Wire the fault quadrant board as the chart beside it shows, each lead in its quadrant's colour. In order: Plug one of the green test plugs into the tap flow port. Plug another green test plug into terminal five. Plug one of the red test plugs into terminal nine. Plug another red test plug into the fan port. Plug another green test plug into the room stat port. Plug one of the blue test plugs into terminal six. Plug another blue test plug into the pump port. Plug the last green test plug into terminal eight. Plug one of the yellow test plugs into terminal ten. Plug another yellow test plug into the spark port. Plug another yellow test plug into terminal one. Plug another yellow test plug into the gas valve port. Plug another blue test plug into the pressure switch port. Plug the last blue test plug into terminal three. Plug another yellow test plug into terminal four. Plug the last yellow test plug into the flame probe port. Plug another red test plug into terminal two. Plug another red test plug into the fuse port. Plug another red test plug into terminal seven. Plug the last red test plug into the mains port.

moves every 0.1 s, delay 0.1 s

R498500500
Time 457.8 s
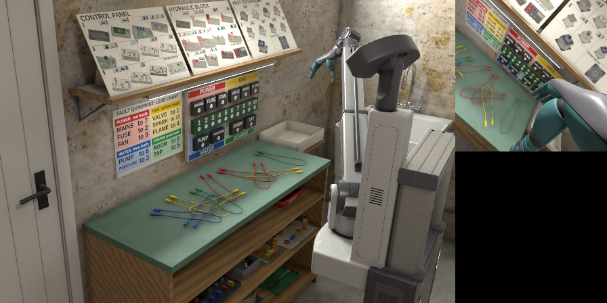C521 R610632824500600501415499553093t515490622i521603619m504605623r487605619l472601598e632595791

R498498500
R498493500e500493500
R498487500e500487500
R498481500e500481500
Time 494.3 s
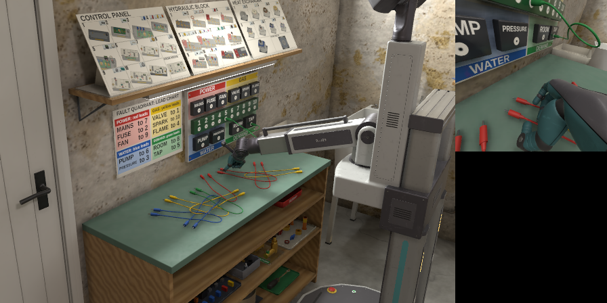C521 R500746816452586515535503594019t517520605i517573605m506537587r492531578l482532570e539696770

Ri500502500
R500500502
hold
hold
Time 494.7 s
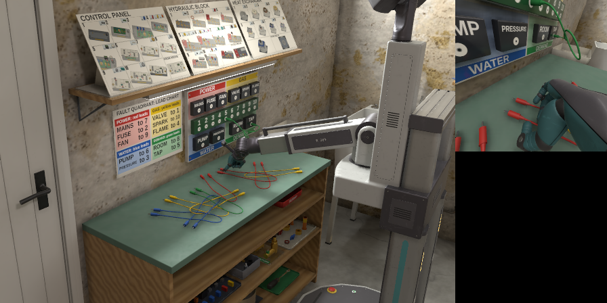C521 R500746816452586515535503594021t517520605i517575605m506537587r492531578l482532570e539696770

hold
hold
hold
R494507503
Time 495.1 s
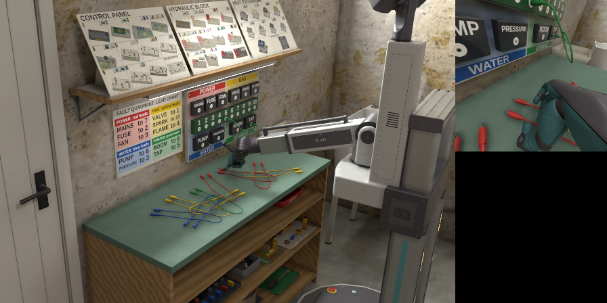C521 R500746816452586515535503594021t517520605i517575605m506537587r492531578l482532570e539696771

R487515505t500504499i500496501
R484519506
R485517506t500504499i500495500
R488513505t501503499i501495499
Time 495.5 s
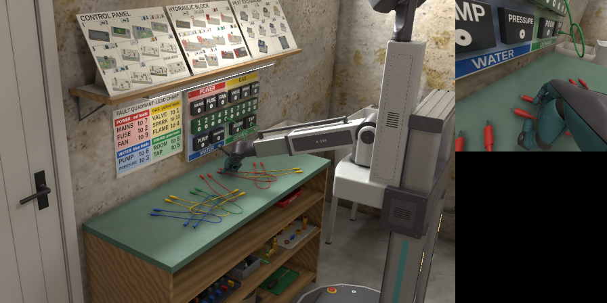C521 R495752818452586515535503594016t517524604i517572606m506537587r492531578l482532570e534700772

R491510504i501494499
R496508502t501503500
R499508501t500503500i500496500
R500506501t500503500i500496500
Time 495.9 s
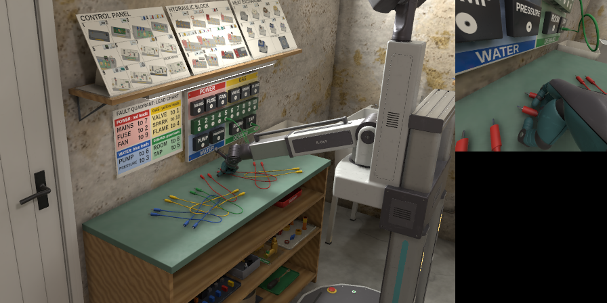C521 R492756819452586516535503594010t518527604i518566604m506537587r492531578l482532570e530705774

R500506500t500503500
R499506500499501500500t500503500i500497501
R499505500t499504500i500497501
R499504500i500497501
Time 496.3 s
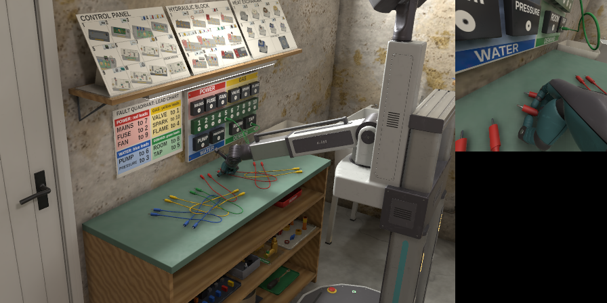C521 R493756819452586516536503593004t519530603i519561603m506537587r492531578l482532570e530705774

R499503501t499504501i500497501
Rt499504501i500497501
Ri500501501
Rt499507497i501494497m500499498r500500498l501500499
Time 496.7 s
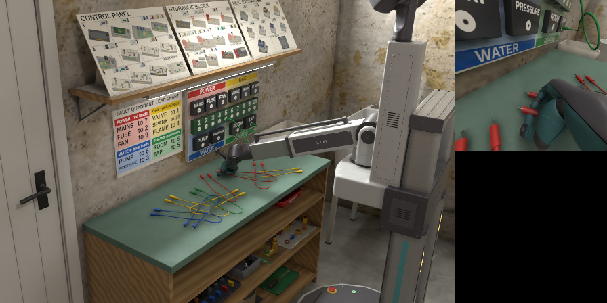C521 R492756819452587515536503593000t519533604i519558604m506537587r492531578l482532570e530705774

Rt501514493i503487492m500498496r500499496l501499497
Rt501519488i504482487m500498496l502499496
Rm500498496r500499496l502499496
Rt501519489m500498496r500499496l502499496
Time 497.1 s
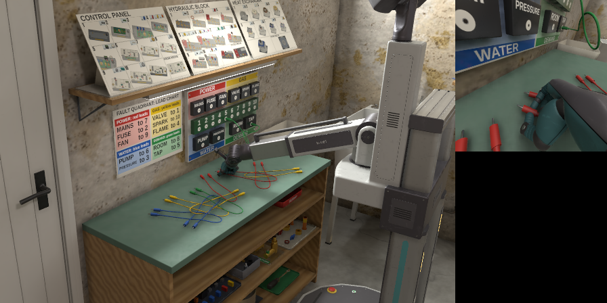C521 R492756819452587515536503593000t519535603i519556603m507535583r492530575l483531567e530705774

Rm500498496r500499496l501499496
Rm500499496r500499496l501499496
Rm500499496r500499496l501500497
Rt501518488m500499496r500499496l500500497
Rm500499496r500499496
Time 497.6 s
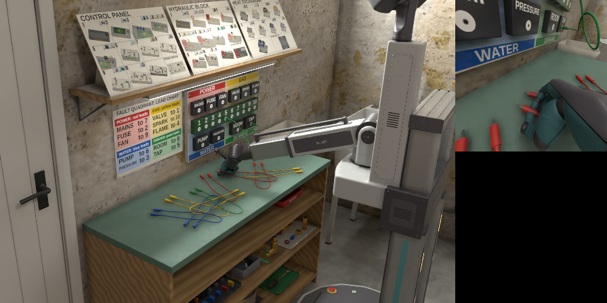C521 R492756819452586515536503593000t519536604i519556602m507533577r492529570l484530560e530705774

Rm500499496r500499496l500500498
Rt501516491i503486491
R499501501t500507496i501494496m500500501r500500499
R499499501t500499500i500501500r500501502l500500501
R499498501
R500497501
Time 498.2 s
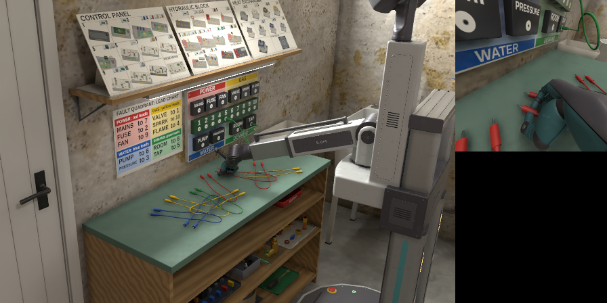C521 R492756819452587515536503593000t519536605i519558603m507532574r492528567l483530558e530705774

Rt500499499i500500499
Rt500497500i500501500
Rt499494500i499506501m500501503r500500502l500500502
Rt498493501i498508502r500500503l500501505
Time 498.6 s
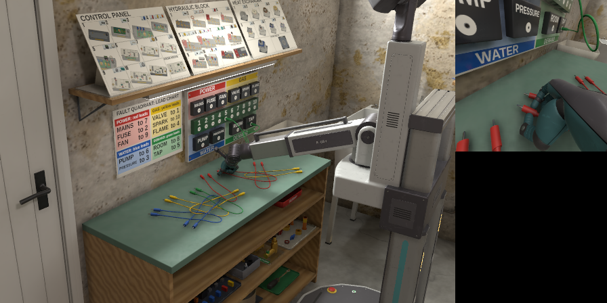C521 R492755819452586515536503593000t519533604i519559603m507532575r492529569l483530559e530704774

Rt499497499i499506501m500501503r499502507l499501507
Rt499500499i499502501m500501503
Rt500502499m500501503r499502505
R500501500m500501503l500502505
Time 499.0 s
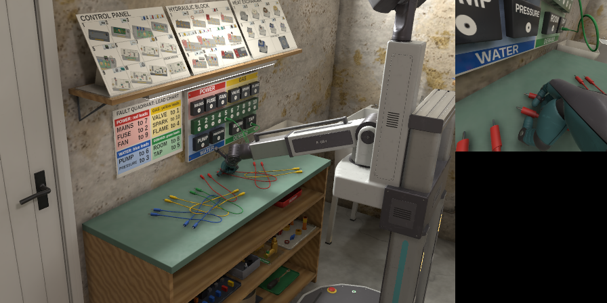C521 R492755819452586515536503593007t518528604i518566604m507533578r492530575l482531565e530704774

Rt500501500m500501503
Rm500501503l500501504
Rm499501503
Rm499501503
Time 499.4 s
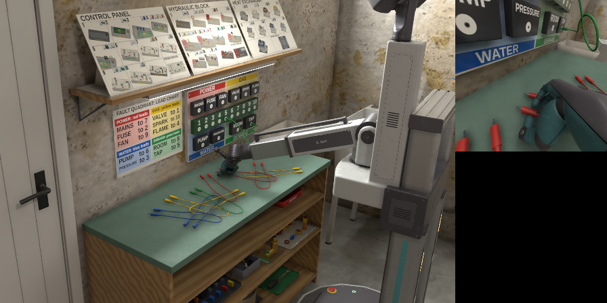C521 R492755819452586515536503593006t518530604i518566605m507534582r491531578l482532570e530704774

R500502501t500502500i501497500m499502504
R500506501t500505500i501495499m500502503
R500508500
R499508500i500496500
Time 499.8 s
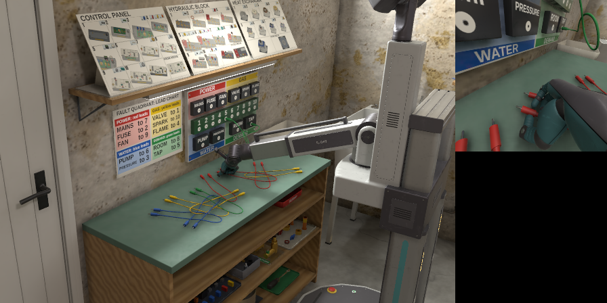C521 R493756819452586516536503593002t518532604i519562604m506536586r491531578l482532570e530705774

Ri500497500
R499505501i500497501
R499504501t499500500i500499501
Rt499508497i501492497m500499497r500499497l501500498
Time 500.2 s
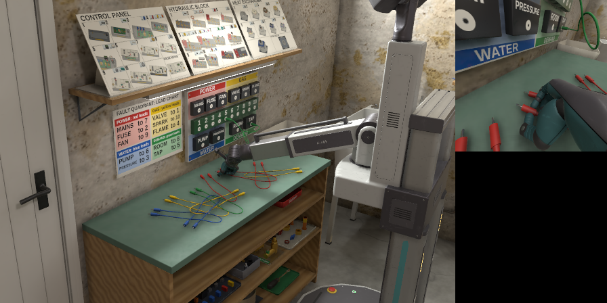C521 R493756819452587516536503593000t519534603i519559603m506536587r491531578l482532570e530705774

Rt500516492i503486492m500498496r500499496l501499496
Rt501519490i504484489m500498496l502499496
Rt501519490i504484489m500498496r501499496l502499496
R499502501t500516491i503486491m500498496r501499496l502500496
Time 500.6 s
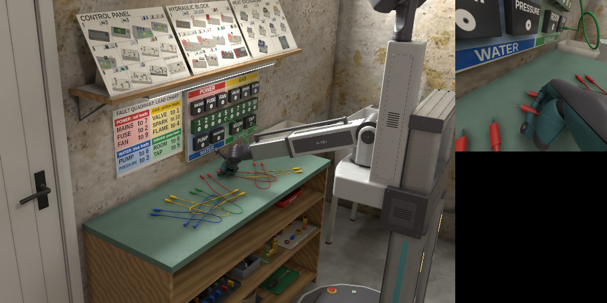C521 R493756819452587515536503593000t519536603i519557602m506535583r491530575l483531566e530705774

R499498501t500513493i502489493m500499496r500499496l501499496
R499491501t500510494i502491495m500499496r500499496l501499496
R501480501501501501500t500509495i501492496m500499496r500499496l500499497
R505472499503503502500t500504497i499495498m500499496r500499496l500500497
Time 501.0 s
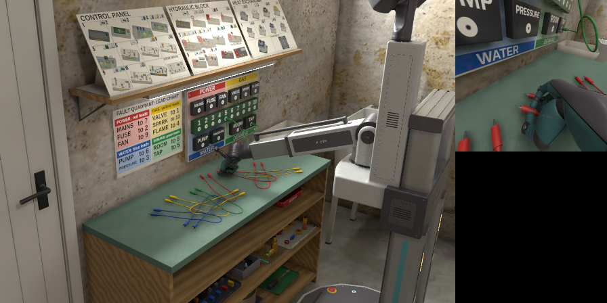C521 R492754819452586516536503593000t518536604i521558603m506533578r492529571l484530561e530704774

R511466498506506505500t500502498i499497499m501499496r500499496l500501499
R517463496508508508500i500496498r500500497
R520462495509510509500t500503498i501495497m500500498l500501501
R522460495511512510500i501494496r500501498
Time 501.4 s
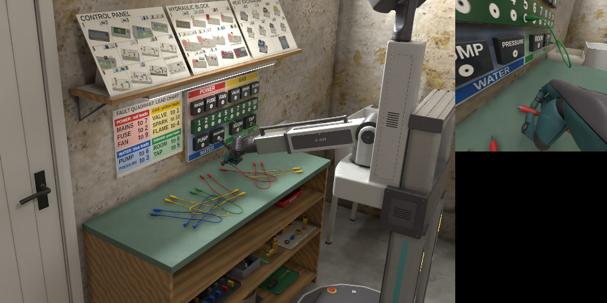C521 R498739818447580528544498590000t518536604i519559604m507532573r492528568l484531558e535695769

R522459495512512510500t500504497m500501498r500500497l500501500
R521458495512512510500t500505497i501493496l500500499
R520457496512512510500m500500498r500500496
R519456496511511510500
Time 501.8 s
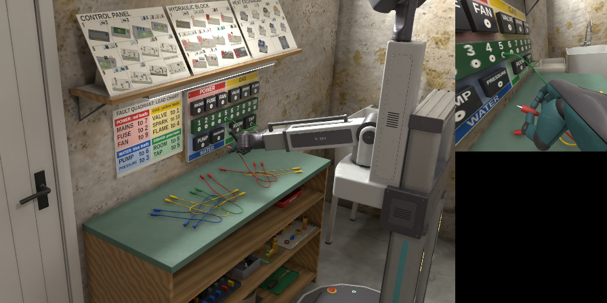C521 R507720816443566549560492580000t518536604i519558604m507533571r492529566l483531558e542687760

R518455496511510510500
R517455496511510509500m500500499
R516455497511510509500
R515454497510509509500
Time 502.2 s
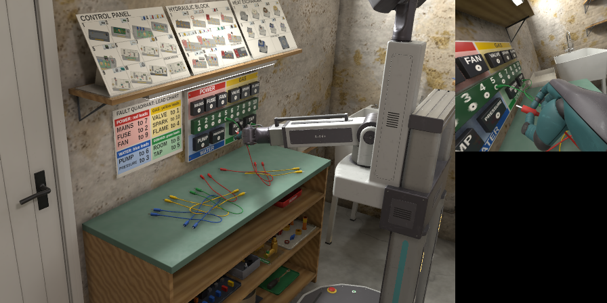C521 R514701814444550566572489569000t518536604i519558604m507533570r492529565l483531557e547678753

R514454497510508508500
R512454498509507507500
R511453498509507507500
R510453498509506507500
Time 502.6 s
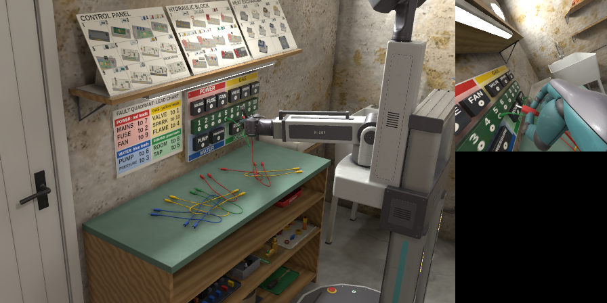C521 R520680813447534578580490559000t518536604i519558604m507533570r492529565l483531557e549668749

R510452497508505507500
R509452497507504506500
R508451498507504506500
R507452498506504506500
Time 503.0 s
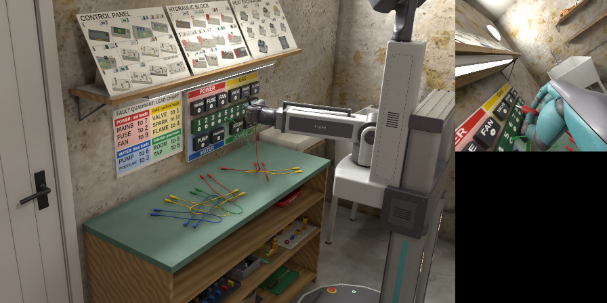C521 R525659812450521584585491553000t518536604i519558604m507533570r492529565l483531557e550657747

R506451498505503505500
R506452497505502504500
R505452497505501504500
R505451496504500504500
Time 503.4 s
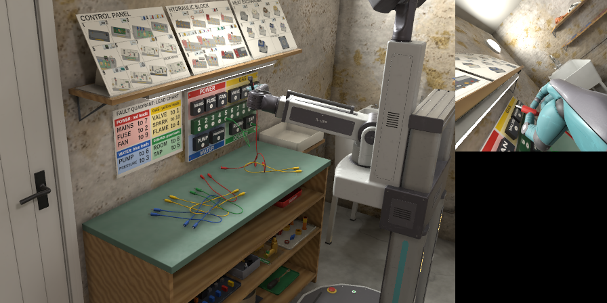C521 R528638810452512587587494549000t518536604i519558604m507533570r492529565l483531557e551643745

R504451496503500504500
R503450495502499504500
R502451494502498503500
R503451493502498502500
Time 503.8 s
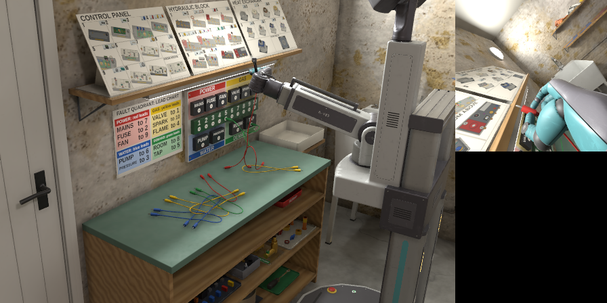C521 R529617807451507587587497550000t518536604i519558604m507533570r492529565l483531557e553628744

R502451493501498502500
R501455492500497502500
R498462489500497501500
R493476484500497501500
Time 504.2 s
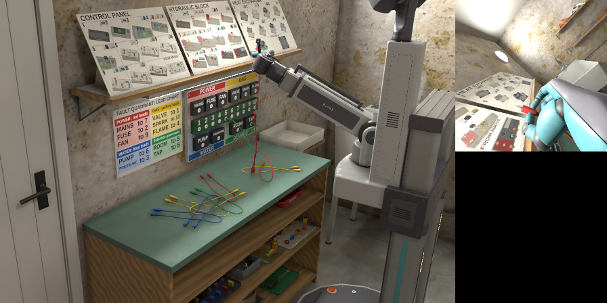C521 R530597803447506585585499553000t518536604i519558604m507533570r492529565l483531557e554611741

R486495478
R481512474
R477521471
R477523471
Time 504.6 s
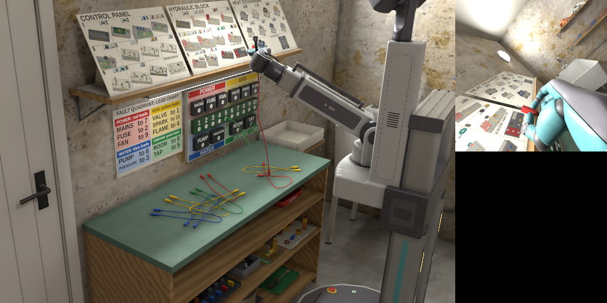C521 R524597792446505584584500554000t518536604i519558604m507533570r492529565l483531557e551608733

R477523471
R479522474
R484517480
R490512488
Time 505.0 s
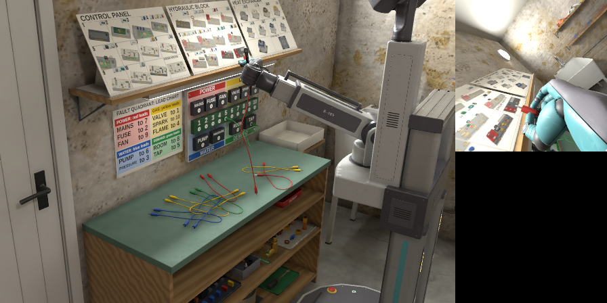C521 R515606780446505584584500554000t518536604i519558604m507533570r492529565l483531557e543616723

R495506495t500504498i501494497l501500500
Rt500502499i501496498m500500501l501500501
Rt500501499m500500503r499501500l501500503
Rm500500505r499501502l500500505
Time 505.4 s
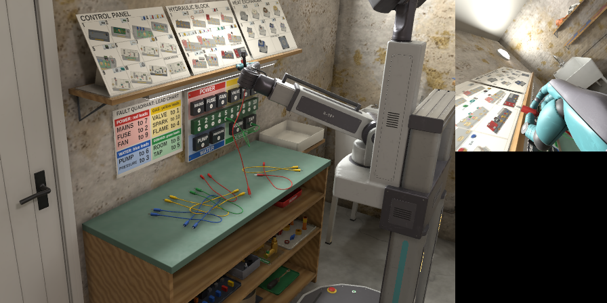C521 R513608777446505584584500554000t518536605i519558604m507533570r492529564l483531557e541618720

Rm500501505r499501503
Rm500501504l500500504
R500500504
hold
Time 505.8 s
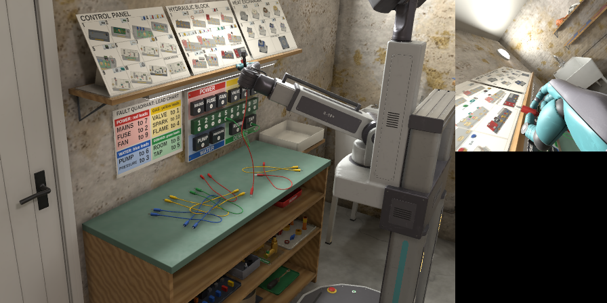C521 R513608777446505584584500555000t518535605i519558604m507533576r492530569l483531561e541618720

R499500503
Rm500500501r500500501l501500502
hold
R500500502
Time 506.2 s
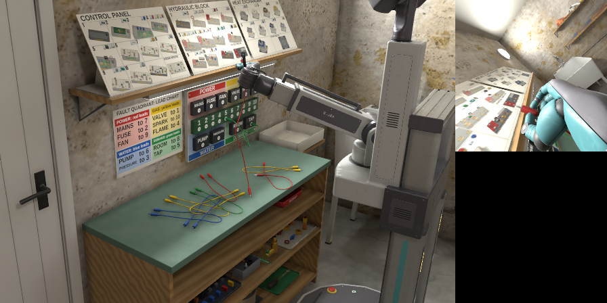C521 R513608778446505584584500555000t518535605i519558604m507533577r492530570l483531562e540618720

R501501503
R503507511498500498500
R506516521496500496500
R509525531494500494500
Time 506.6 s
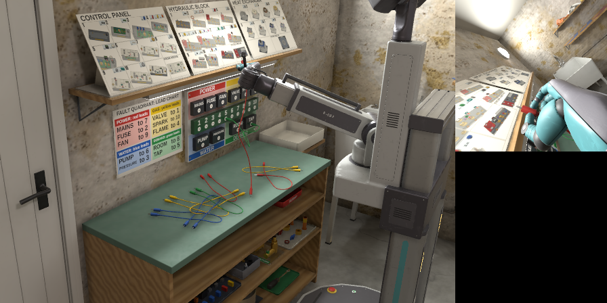C521 R514610780446508584584499555000t518535605i519558604m507533577r492530571l483530563e541618721

R512531538491499493500t500502498r500500498
R513533542490498493500t500503498i501495497m500500499r500500497l501501500
R514534543490498493500t500504498m500500498r500500496l501501499
R515535542490497494500i501494496m500499496r500499496l501500498
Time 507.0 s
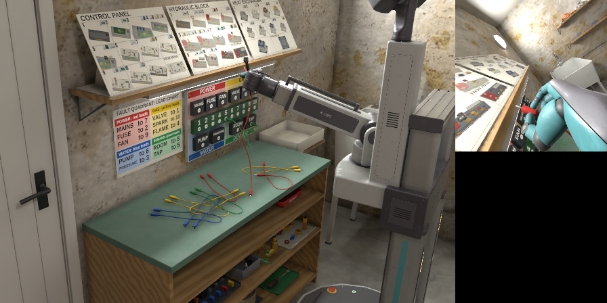C521 R519624796446522581583498556000t518535605i519558604m507533577r492530570l483531562e546624733

R514535541489496495500t500505497m500499496r500499496l501500497
R515535542489496495500i501493496m500499496r500500496
R515534543489495495500m500500497r500500496l500500498
R516534543489495495500r500500496
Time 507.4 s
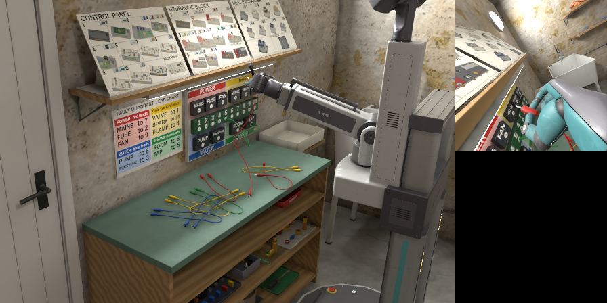C521 R525639813443538573579500561000t517536605i519558603m507532572r492529566l483531558e553630748

R516534542490494495500i501494497m500500498
R516535542490494496500
R516535543489494496500
R516533542489494496500
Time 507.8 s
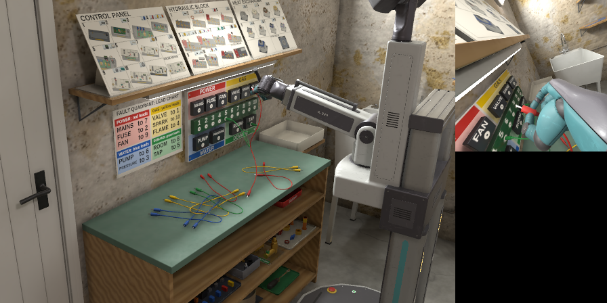C521 R532654831440551562574505567000t517536605i519558603m507532570r492529564l482531557e562635764

R516534543489493496500
R515533543489493496500
R515533544489494496500
R515533545489494496500
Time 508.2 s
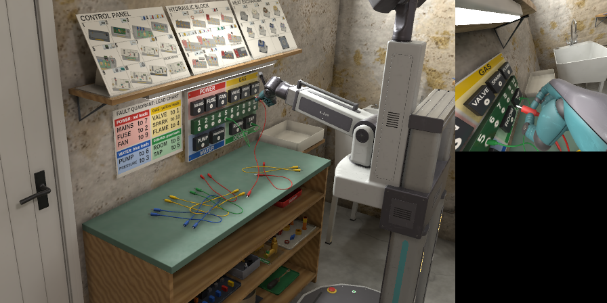C521 R538669848438563547568512573000t517536605i519558603m507532570r492529564l482531557e569640783

R514533546489493496500
R512532547489493496500
R511530547489494496500
R508530548488494495500
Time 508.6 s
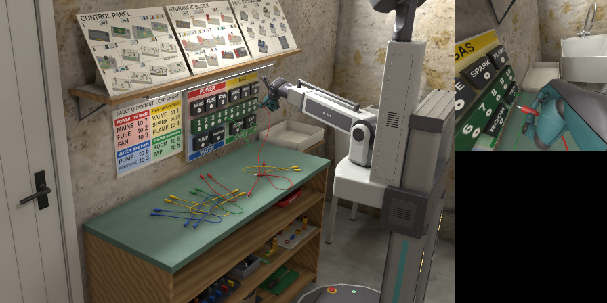C521 R544683866438572531561521576000t517536605i519558603m507532570r492529564l482531557e574645805

R506529549488495495500
R502527550488495495500
R498525550488495494500
R491519544490497495500
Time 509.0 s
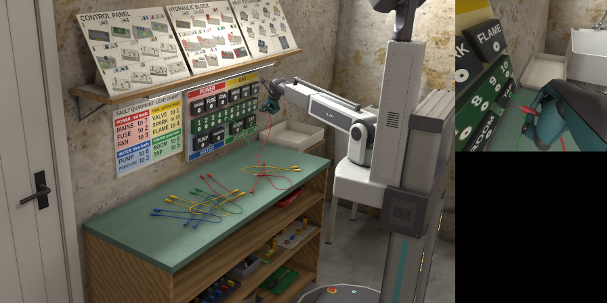C521 R546695887441580512557530576000t517536605i519558603m507532570r492529564l482531557e575650832

R485513538493498496500
R483507526496499498500
R486502515
R491499506i501495497l501500500
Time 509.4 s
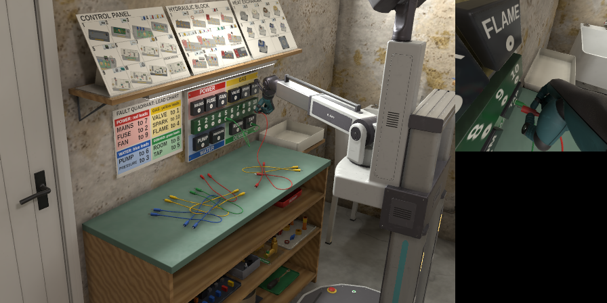C521 R541701900445583502556535575000t517536605i519558603m507532570r492529564l482531557e568651853

R496499502t501502498i501496498m500500501r499500499l501500501
Ri500497498m500500504r499500501l501500503
Rt500502498m500501505r499501503l501500505
Rm500501505r500501503
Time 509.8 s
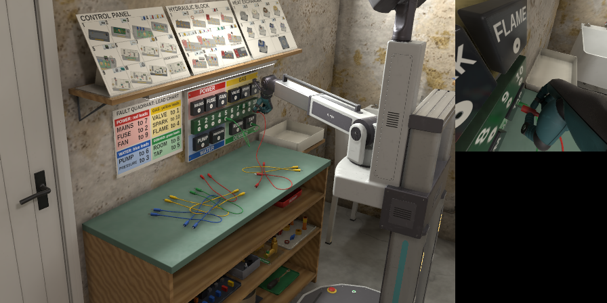C521 R540701901445583503556535575000t518535605i519558604m507532572r492529565l483530558e566651855

Ri501496498m499501504r500500502l501501504
R499500499
R499500498
hold
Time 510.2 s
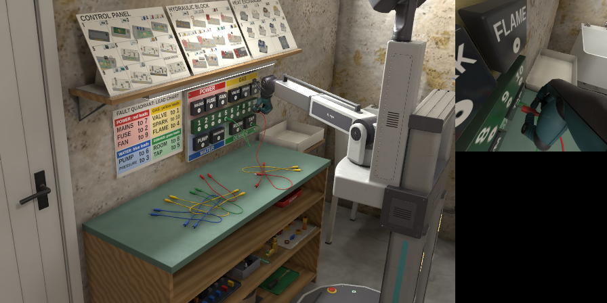C521 R539701901445583503556535575000t518536605i519558604m506533577r492529569l483531562e566651855

Rm500500501r499500500l501500502
hold
hold
R496498504
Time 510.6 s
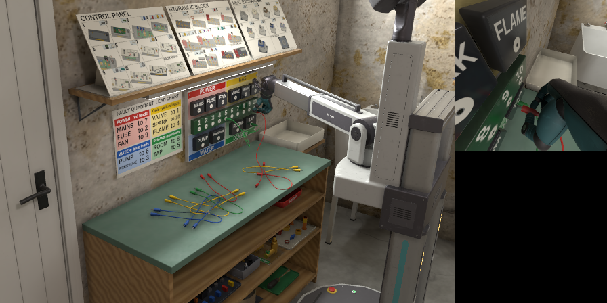C521 R539701901445583503556535575000t518536605i519558604m506533577r492529570l483531563e566651854

R493497507
R493498506
R495499504
R496499503
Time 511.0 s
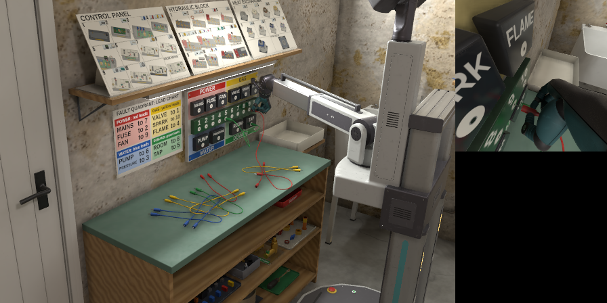C521 R537700903445583503556535575000t518536605i519558604m506533577r492529570l483531563e564651856

R496499503
hold
hold
hold
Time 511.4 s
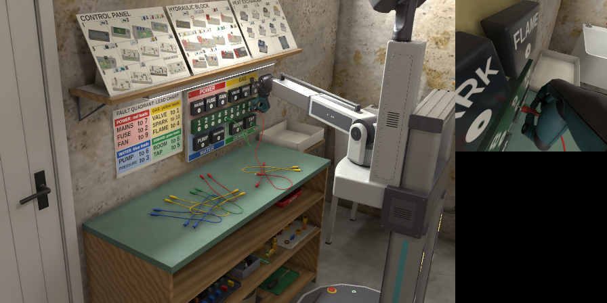C521 R536700904445583503556535575000t518536604i519558604m506533577r492529570l483531563e563651857

R498501502t500503498m500500501
R496501503t500506497i501493496m500500499r500500498l501500500
R494500504t501509495i502490494m500500497r500500496l501500498
R492500504t502511494i502488493m500499496l501500497
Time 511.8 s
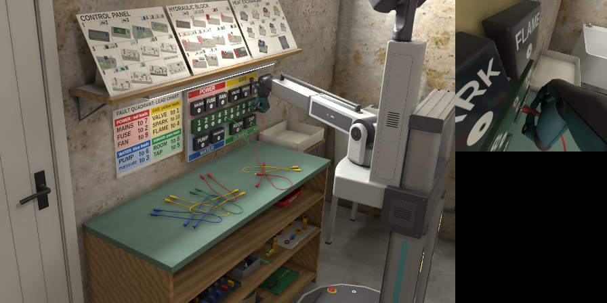C521 R536700904445583503557535575000t517536604i519558603m506533577r492529570l483531562e562651858

R491501504t503513493i502487492m500499496r500499496l501500497
R491501504t503515491i501486491m501499496r500500496l501500497
R491500503t504517489i501486490r500500496
R490500503t505518488i502484489m500500498
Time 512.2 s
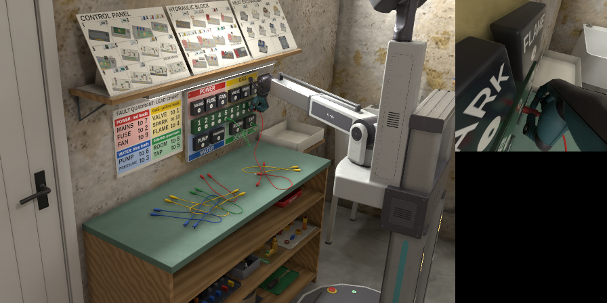C521 R534700906445583503557535575000t515536604i520557602m507532572r492529565l483530558e561651859

Rm500500498
Rt505518488
hold
hold
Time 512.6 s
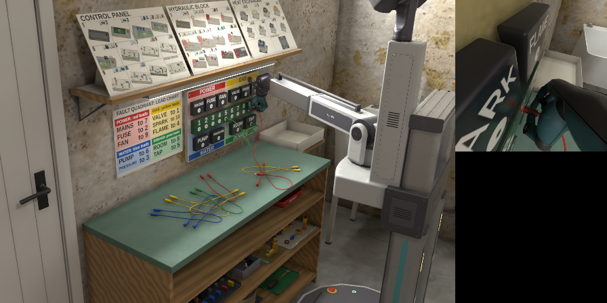C521 R533699906445583503557535575000t516537604i520557602m507532570r492529564l483530557e560651860

R497501499t503514491i502488492
R499501498t501505498i501496498r500500499
R499501498t500499500i500501500r500500501l500500501
Rr499500500l499500500
